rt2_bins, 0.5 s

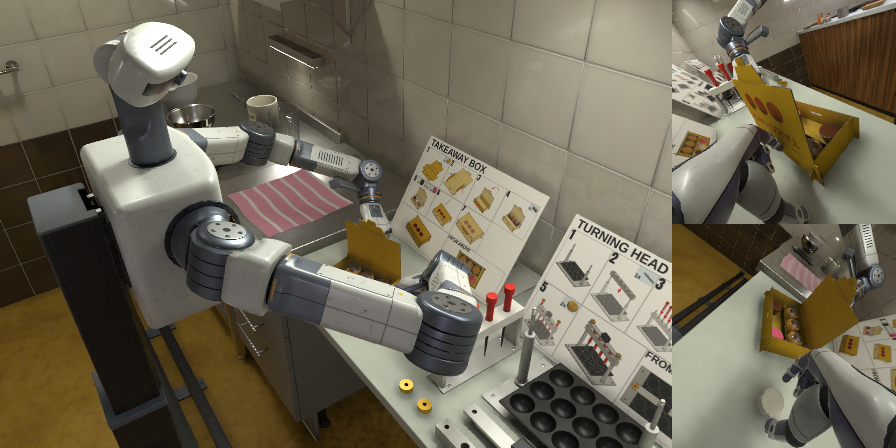R 494 -152 49, 0 0 -100, 14 99 0, 34, tips 14 13 124, 15 81 125, 6 43 75, -10 40 66, -21 39 59. L 540 113 41, -33 -11 -94, 15 97 -16, 54, tips 15 0 124, 15 -95 126, 6 -43 74, -10 -40 66, -22 -39 59. Base. Camera -112 -909 953, 41 73 -55, 85 -52 -6

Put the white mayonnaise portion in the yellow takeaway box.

0 128 128 115 128 128 128 163 128 128 128 128 128 128 128 128 128 128 128 128 128 128 128 128 128 128 128 128 128 110 128 128 128 128 128 128 128 128 128 128 128 128 128 128 128 128 128 128
